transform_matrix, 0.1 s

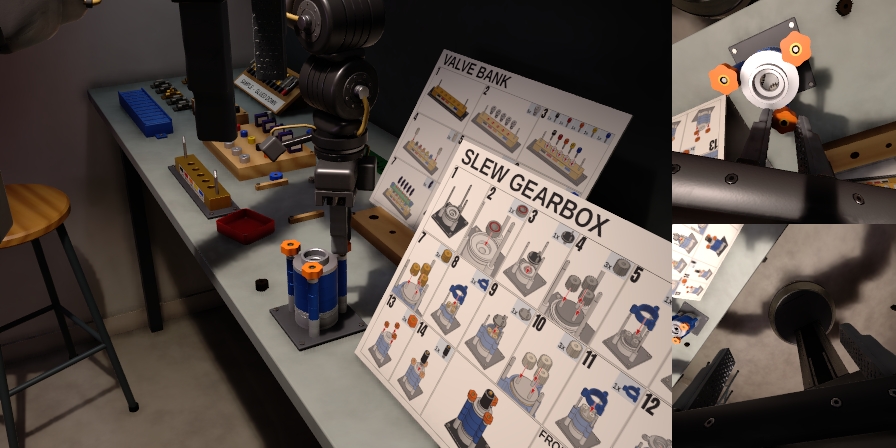R 367 -19 444, 0 0 -100, -25 -97 0, 110. L 459 379 120, 0 0 -100, 23 97 1, 25. Camera 385 -447 567, 7 89 -46, 100 -9 -1
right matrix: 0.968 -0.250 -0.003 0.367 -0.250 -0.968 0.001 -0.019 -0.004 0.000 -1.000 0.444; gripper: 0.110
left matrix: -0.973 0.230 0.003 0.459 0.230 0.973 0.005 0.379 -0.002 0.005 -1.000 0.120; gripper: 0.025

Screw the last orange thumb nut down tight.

left matrix: -0.908 0.419 0.004 0.459 0.419 0.908 0.004 0.379 -0.002 0.005 -1.000 0.120; gripper: 0.000
